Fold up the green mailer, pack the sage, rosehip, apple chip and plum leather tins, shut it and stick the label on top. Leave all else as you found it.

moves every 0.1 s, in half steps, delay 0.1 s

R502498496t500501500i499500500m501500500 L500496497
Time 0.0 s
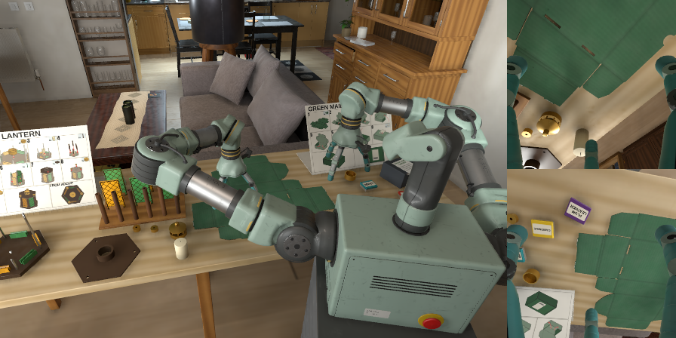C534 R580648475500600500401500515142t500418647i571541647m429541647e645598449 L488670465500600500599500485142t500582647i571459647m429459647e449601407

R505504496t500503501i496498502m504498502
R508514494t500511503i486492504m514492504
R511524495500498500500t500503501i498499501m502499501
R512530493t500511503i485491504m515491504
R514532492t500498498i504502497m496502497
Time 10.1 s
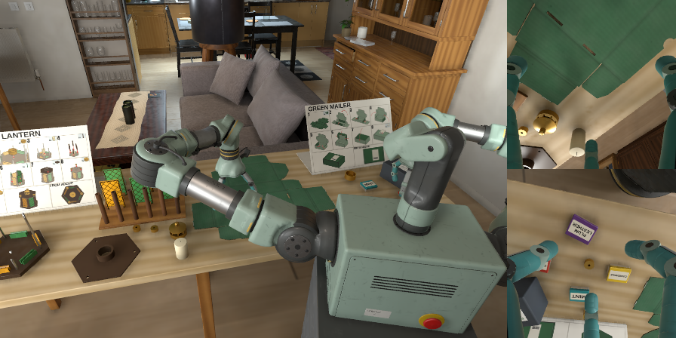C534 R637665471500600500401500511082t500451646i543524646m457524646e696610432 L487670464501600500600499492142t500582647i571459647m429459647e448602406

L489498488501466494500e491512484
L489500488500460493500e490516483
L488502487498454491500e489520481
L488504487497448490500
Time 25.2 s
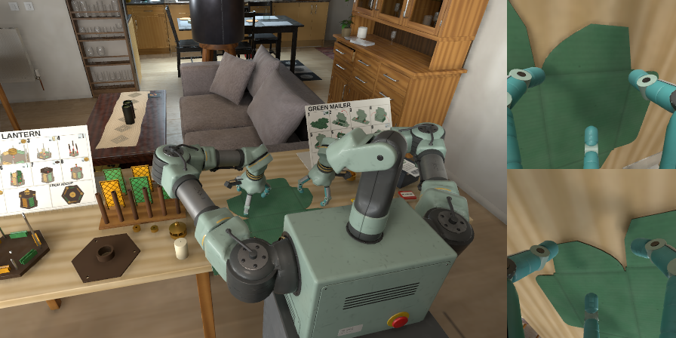C534 R566688490491596528442517421085t500452646i548528647m458524646e638618465 L504689484490594532429471564097t500554646i552467647m453473646e452618427

R541462408448550543500i497498500m503498500 L550482521481544504500m497498500
R540462406448550543500t500506499i493496499m508495499 L549482519481544504500t500505500i502500500m496497500
R540462406446550545500t500503500i496498500m503499500 L547482520480544503500
R539466404445550543500t500503500i496497500m502499500 L547482517480544503500t500503500i502499500m497498500
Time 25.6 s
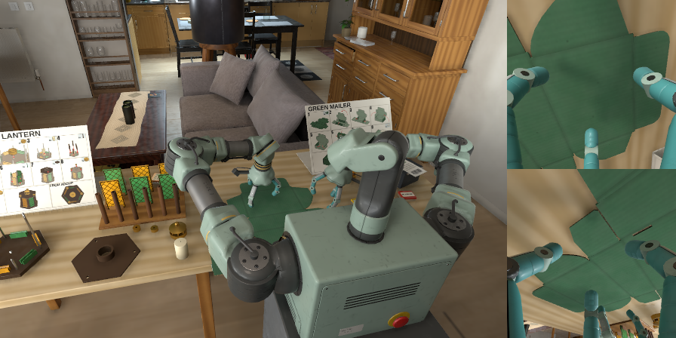C534 R572681474470595504422478442072t500457646i541524646m464521646e656625458 L512686488495597523449478583102t500559646i551470647m449471647e459615432

R531476408448550543500i496498501m500500501e600548427 L545486517481544501500t500503500i503498500m497498500
R522488412450544544500t500504500i496498500m503498500 L541496515482542503500
R509502421461532546500i496498500 L531532512487532502500t500502500m498499500
R496516431474520549500t500504500i496497500m504498500 L523560508491520502500
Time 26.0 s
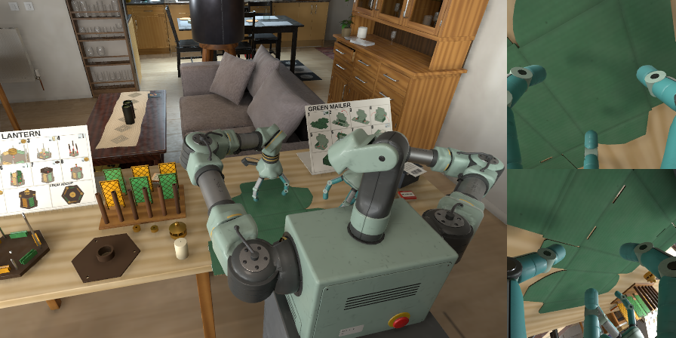C534 R576678459446583489420445477066t500460646i537521647m465520646e673633446 L520685491497599512472487595109t500563646i554469647m446469647e469614436

R485530439485512551500t500503500i496497500 L511560502
R476538443489510550500t500504500i496497500m504498500 L503532500500504500500
R473544446491510551500t500504500i495498500
R474542447493510548500t500501500i497499499m502499500
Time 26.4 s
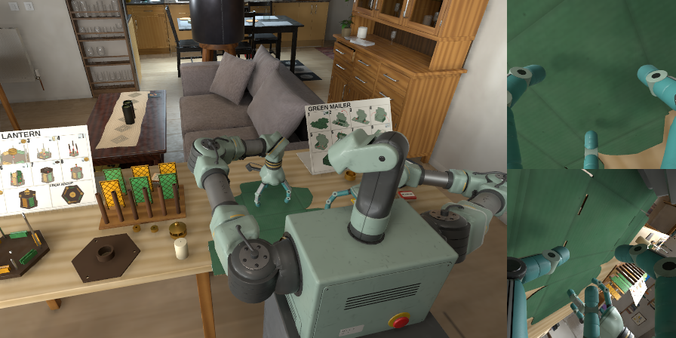C534 R573682448423563487438422489056t500465646i532518647m469518646e684642433 L522694492498599510478490597110t500563646i555468647m446468647e473619439

R482530461495506534500t500504499i493496498m506496498
R490514480497504517500t500501500i498499500m501499500
Rt500504499i495497499m505497499
Rt500500501i500500501m500500501
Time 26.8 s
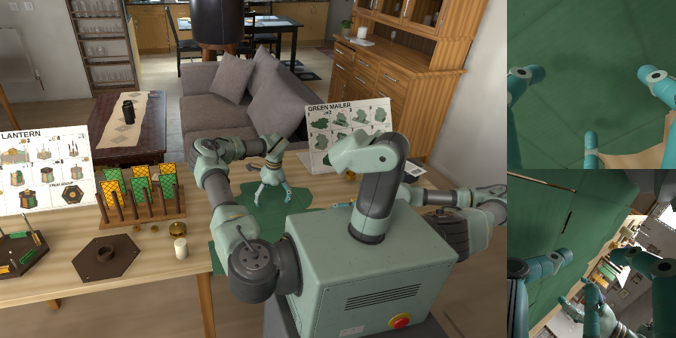C534 R570687443412547488454412494048t500468646i527516646m473516646e687649426 L522694492498599510478490597110t500563646i555468647m446468647e473619439

Rt500499501i502501501m498501501
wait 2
L498498497
R496496498 L496498498
hold
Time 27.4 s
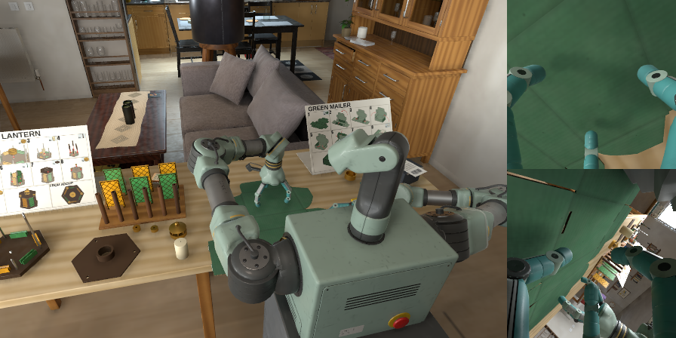C534 R570687443412547488454412494050t500467647i529517647m471516647e687649426 L522694492498599510478490597110t500563646i555468647m446468647e473619439

hold
R498498497
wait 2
B496500500
B485500500
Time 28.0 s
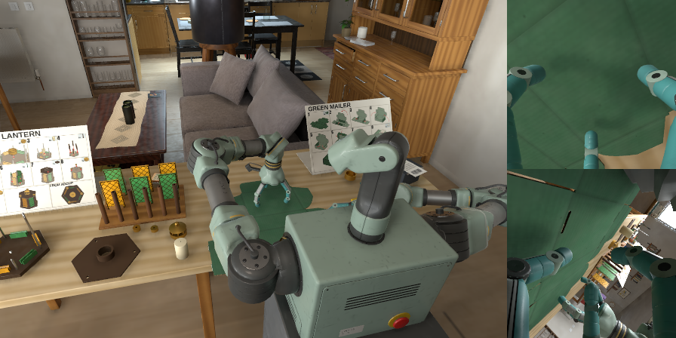C534 R570687443412547488454412494050t500467647i529517647m471516647e687649427 L522694492498599510478490597110t500563646i555468647m446468647e473619439

B470500500
B455500500
B445500500
B440500500
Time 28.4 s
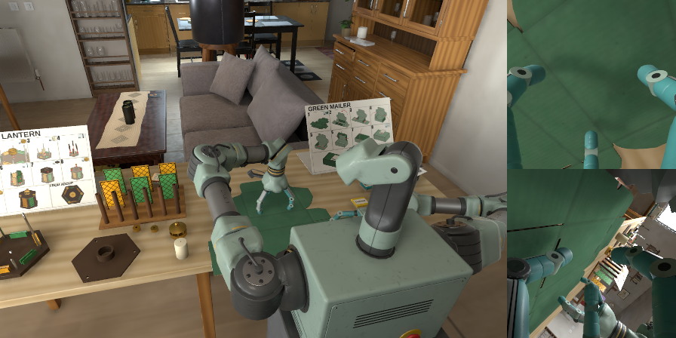C534 R573687430412547488454412494050t500467647i529517647m471516647e690648416 L525694479498599510478490597110t500563646i555468647m446468647e475619429

B442500499
B449500499
B461500500
B477500500
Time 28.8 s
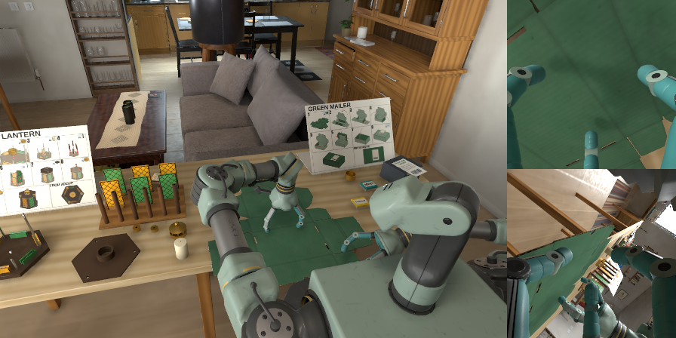C534 R578687407412547489454412494050t500467647i529517647m471516647e695649393 L530693456497599511479489597110t500563646i555468647m446468647e480619406

hold
hold
hold
hold
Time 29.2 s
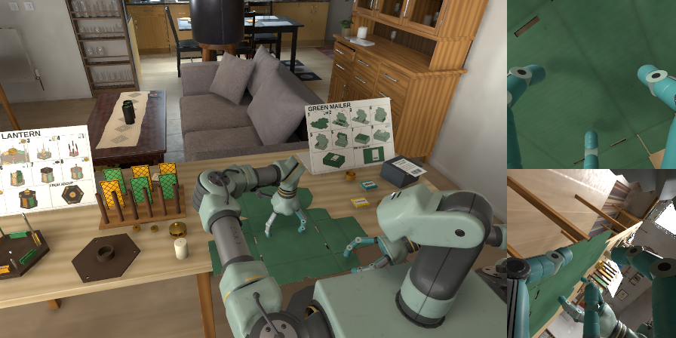C534 R578687405412547488453412494050t500467647i529517647m471516647e696649388 L531695454498600510478490597110t500563646i555468647m446468647e482620401

hold
hold
hold
hold
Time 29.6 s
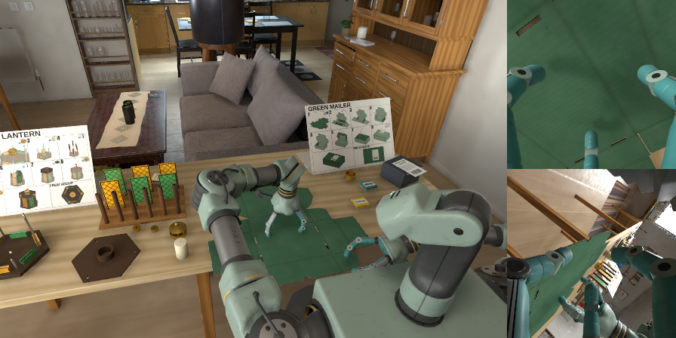C534 R579687404412547489454412494050t500467647i529517647m471516647e696649388 L531693453498599510479489597110t500563646i555468647m446468647e481619401

R478522501500504507500i499500500m501500500 L489514498500498500500
R460546500499506516500t500504499i495497499m505497499 L480526497
R444566499498510521500t500503500i498499500m502499500 L471538494500496503500
R444566499498510521500t500503499i496498499m503498499 L472538496500496503500
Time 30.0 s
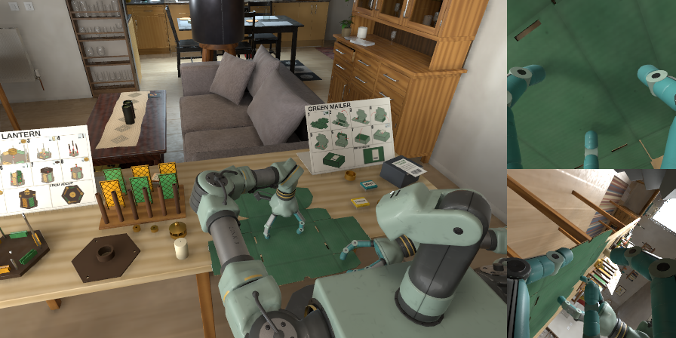C534 R575692405410542490458409495045t500469646i526515646m474515646e694652389 L529696453497599510478490597110t500563646i555468647m446468647e481620400

R462546498498508514500t500499500i501500500m499500500 L479526495
R478522501t500500501m500500501
R484504512500506503500i501500501 Li502500500
R476498525500510500500 L493518498i503499500m504502501
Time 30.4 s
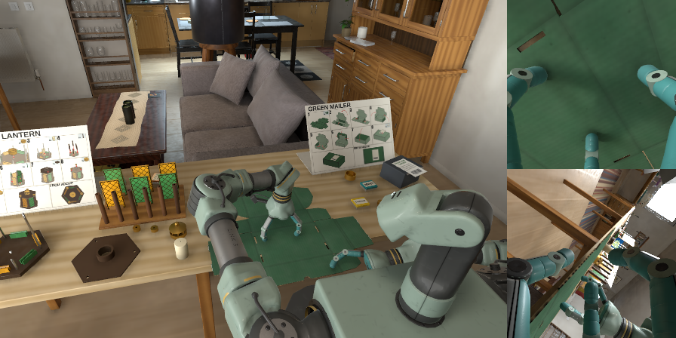C534 R569699405406534494466406498044t500470647i526515646m474515647e690662391 L527698453497600509476490597111t500563646i552469646m442467645e479622400

R469498532500514500500 Li504499500m505502501
R468492534502514499500 Lm506502502
R476470525501508494500 Li505499501
R483444517500500490500 Lm507503502
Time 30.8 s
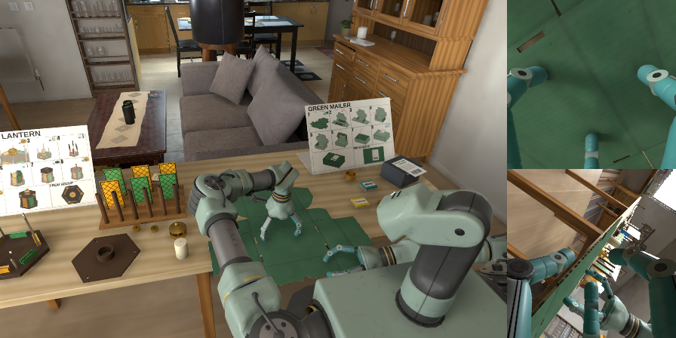C534 R564699411406534500466406500044t500470647i526515647m474515647e686662395 L527699453497600509476491597111t500563646i553469646m442467645e479623400

R485428521500494480500 Li506499501m508503502
R480424530502490472500t500501499e470440557 Lm508503502
R475428543503488470500 Li506498500m508503502
R475438553501490474500t500505498
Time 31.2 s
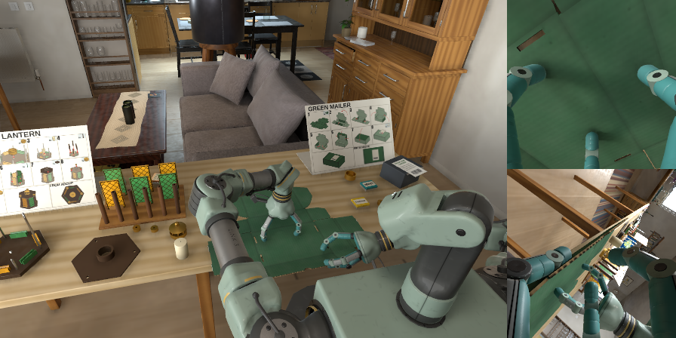C534 R562688414411545497455411499047t500466648i526515647m474515647e684656401 L527698453497600509476491597111t500563646i555469647m444468646e479623400

R474452563501492484500t500506498 Li504498500m507502502
R476466569502494493500t500507498
R477482574503490498500t500508498 Lm508501502
R478496575503488500500t500508498
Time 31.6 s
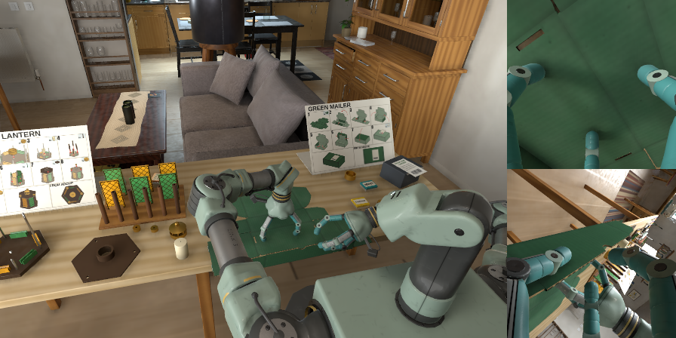C534 R558682426416553493447415496046t500467647i526515647m474515647e675649411 L527698453498600509476491597111t500563646i557468647m445469647e479623400

R480508567501486502500t500508498
R485516553501488502500 Li502498500m507500502
R489514533 Li501498500
Rt500499501
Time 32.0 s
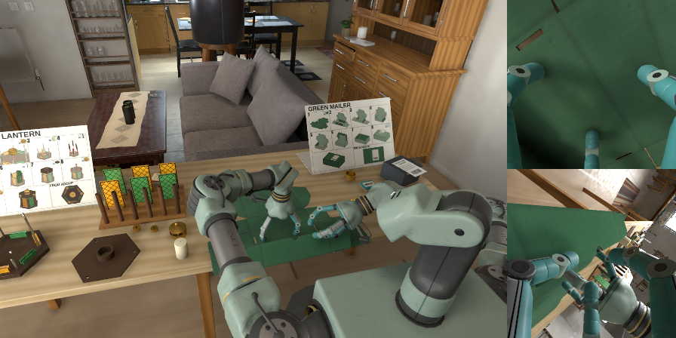C534 R556683435416553487447415493040t500476645i526515647m474515647e670651414 L527698453498600509476491597111t500563646i557468647m445469647e479623400

Rt500497501 Lm507500501
R499498496t500495502 Li500499500
R506486468500504500500t500495502 Lm507499501
R516478437500506500500t500494502
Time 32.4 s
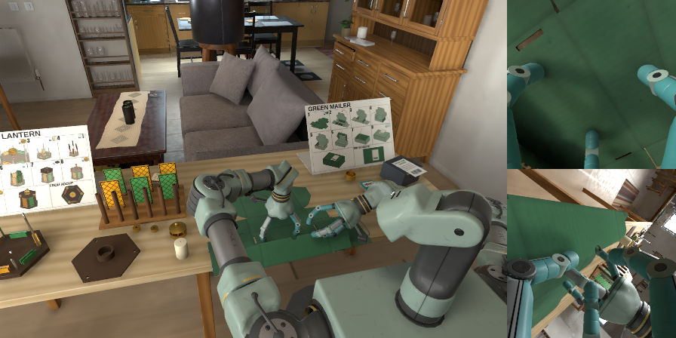C534 R556684436416553487448415492041t500475645i526515647m474515647e669651415 L527698453498600509476491597111t500563646i557468647m445469647e479623400

R526484414t500494502 Li499499500
R538498413500496500500t500494501
R560512436500486500500
R574518463500476500500 Lm508499501
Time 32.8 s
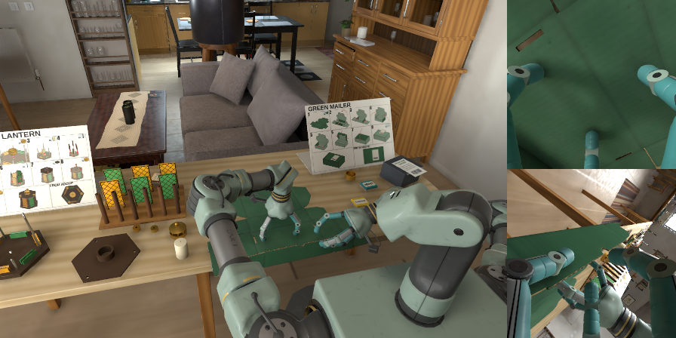C534 R561682423416553488447415493045t500468647i526515647m474515647e676649410 L527698453498600509476491597112t500563646i556468646m444469647e479623400

R561512485500480500500t500501500 Li498499500
Rt500502500 Li498499501
R505498496500494500500
Li497500501
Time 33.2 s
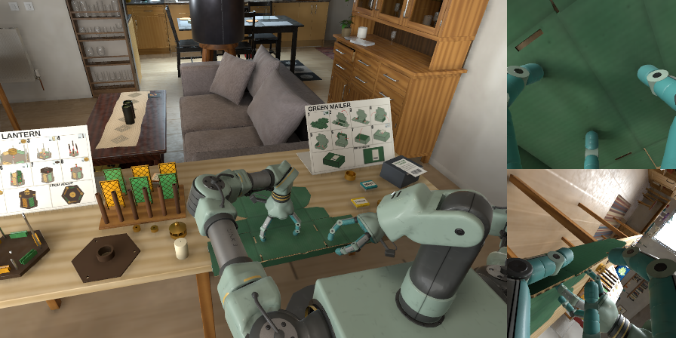C534 R570684420418553480449415487045t500469647i526515647m474515647e683650404 L527698453498600509476491597112t500563646i557468646m445469646e479623400

R497498500 Li497500501m508498501
Lm508498502
Li496500501
Lm509498502
hold
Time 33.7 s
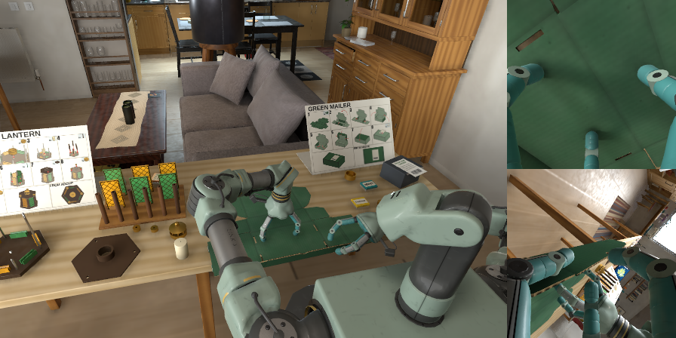C534 R570684420418553479449415487044t500469647i526515647m474515647e683650404 L527698453498600509476491597112t500563646i556468646m444468647e479623400

R520500507500500497500
R559506526503496490500 Li496501501
R571502547502496489500
R549490561 Li495501501
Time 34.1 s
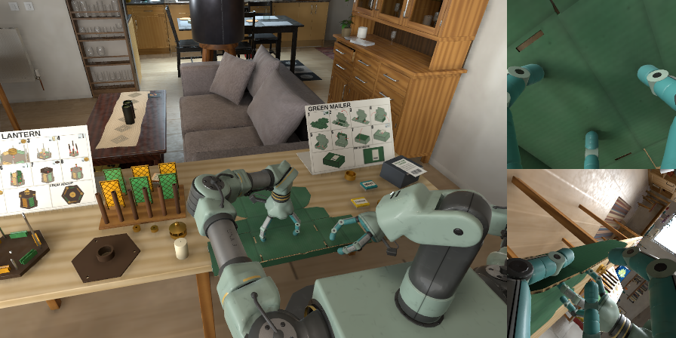C534 R574685421419554479447416487044t500469647i526515647m474515647e684649402 L526698453498600509475491597112t500563646i556468646m444468647e479623400

R508476561500498497500 Lm510498501
R474468559e459486542
R452468550502498499500t500501499
R440472539502496499500
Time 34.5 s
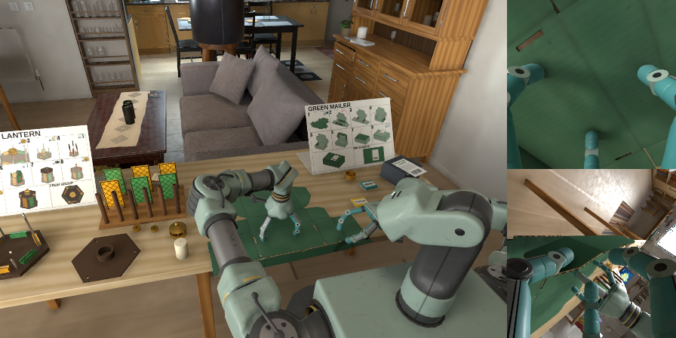C534 R579683432421557478445418485045t500468647i526515647m474515647e683647404 L527698453498600509475491596112t500563646i556468646m444469647e479623400

R429478522502488499500t500503499 Li494501501
R423486507500476500500 Li494501502
R425492488500464500500t500503499
R427502472500458500500 Li493502502
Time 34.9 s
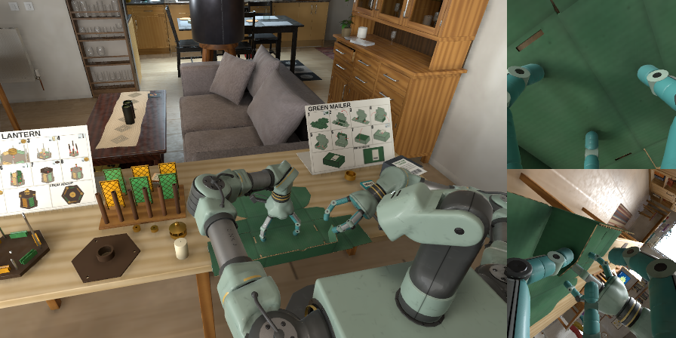C534 R567679437423557471446418480045t500469647i526515647m474515647e668646416 L527698453498600509475491596112t500563646i556468647m444468647e479622400

R436508457500458500500 Lm510498501
R447514445500462500500 Li493502501m511498501
R463514450500472500500
R480510465500484500500
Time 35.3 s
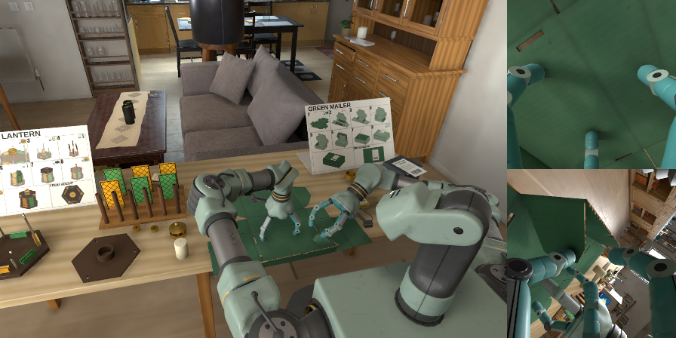C534 R557680431431557455452418469043t500471646i526515647m474515647e658646422 L527698453497600509475491597112t500563646i556468647m444468646e479622400

Rt500500501 Li493502501
Lm511498501
R505494511500506500500
R516486533500516500500t500499501 Li492502500
